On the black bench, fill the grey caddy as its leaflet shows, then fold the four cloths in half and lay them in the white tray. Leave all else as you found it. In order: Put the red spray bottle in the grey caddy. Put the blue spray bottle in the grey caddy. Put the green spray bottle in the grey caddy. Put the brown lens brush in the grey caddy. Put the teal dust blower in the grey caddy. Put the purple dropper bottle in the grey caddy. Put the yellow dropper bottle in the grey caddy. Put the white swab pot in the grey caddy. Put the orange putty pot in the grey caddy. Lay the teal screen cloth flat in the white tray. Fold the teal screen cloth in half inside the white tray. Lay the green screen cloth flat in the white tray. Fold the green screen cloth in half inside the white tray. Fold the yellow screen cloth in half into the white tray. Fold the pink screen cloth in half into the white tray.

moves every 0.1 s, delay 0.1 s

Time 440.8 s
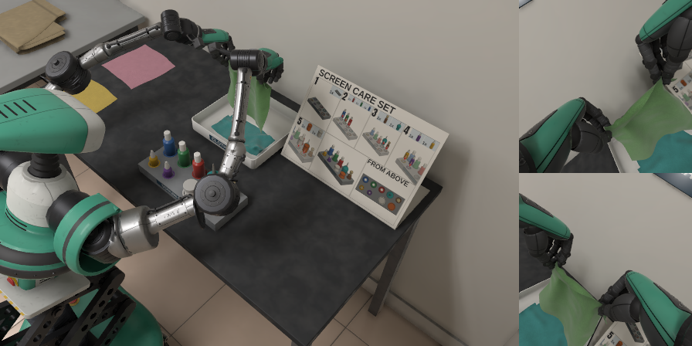C549 R500718532502597525544477587000t513540626i521551626m504548626r488547621l472549609e475723429 L475723557525597505422524442000t515455623i521443626m504448624r487451622l472448609e364715532

hold
hold
hold
hold
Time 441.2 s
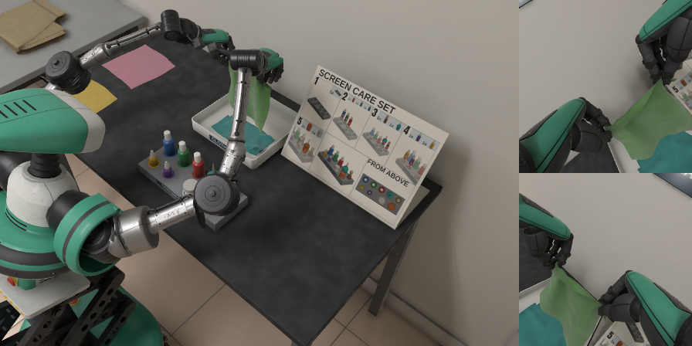C549 R500718532502597525544477587000t513540626i521551626m504548626r488547621l472549609e475723429 L475723557525597505422524442000t515455623i521443626m504448624r487451622l472448609e364715532

hold
hold
hold
hold
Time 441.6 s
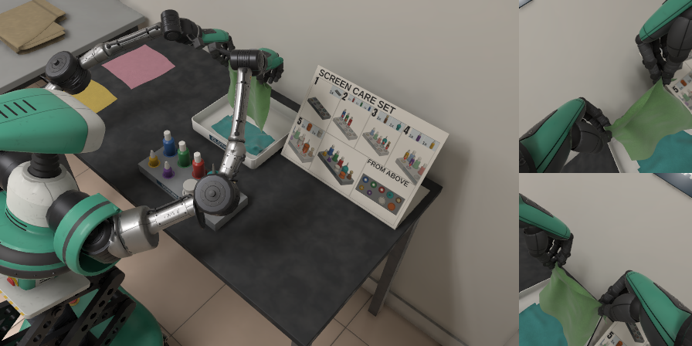C549 R500718532502597525544477587000t513540626i521551626m504548626r488547621l472549609e475723429 L475724557525597505422524442000t515455623i521443626m504448624r487451622l472448609e364715532

hold
R500500500
R501503501500500499500 L500503501
R502507502501500499500 L500508501501500500500
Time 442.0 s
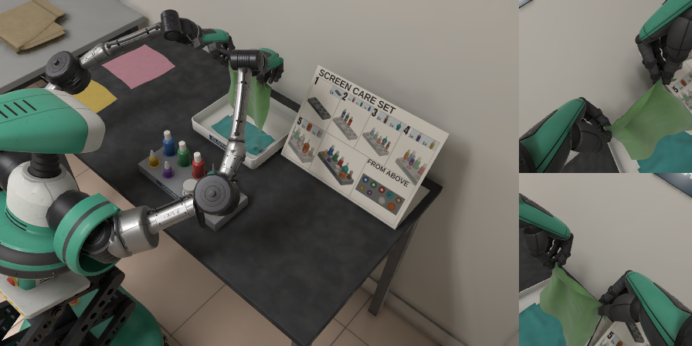C549 R500718532502597525544476586000t513540626i521551626m504548626r488547621l472549609e475723429 L475724557525597505422524442000t515455623i521443626m504448624r487451622l472448609e364715532

R504513503501501498500 L501514503502500499500
R505517504502501498500 L501517503502499498500
R505518505502501498500 L502519504502499498500
R505517505502500498500 L502519504502499499500
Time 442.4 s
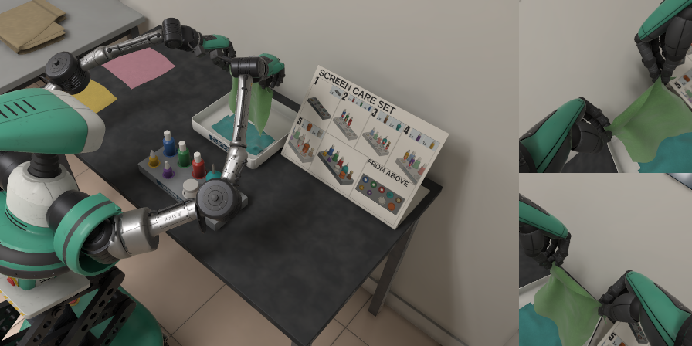C549 R502723534504596527545474586000t513540626i521551626m504548626r488547621l472549609e476726428 L475729558527596508422526443000t515455623i521443626m504448624r487451622l472448609e363717535

R505517505502500498500 L502519503502499499500
R505518505502501498500 L502518504503499498500e496504506
R506515506502501498500 L503516505503500498500
R506513506502500498500 L503513505502500498500
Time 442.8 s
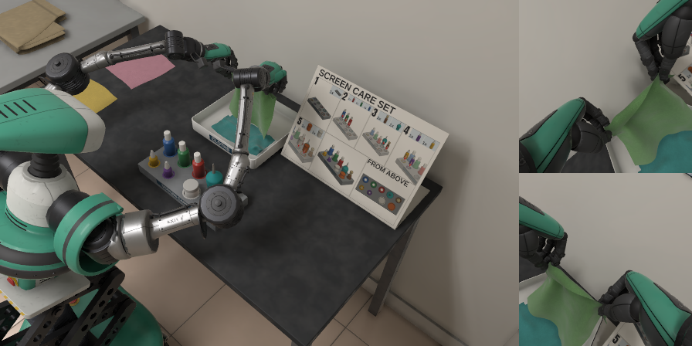C549 R504730536507595529545470585000t513540626i521551626m504548626r488547621l472549609e477730426 L477737559529595511424530442000t515455623i521443626m504448624r487451622l472448609e361720538

R506511506502500497500 L504512506502500498500
R506510506503500497500 L505511506503500498500
R506509507503500498500 L506510507503500498500
R506509507503500498500e501502501 L506510507503500498500
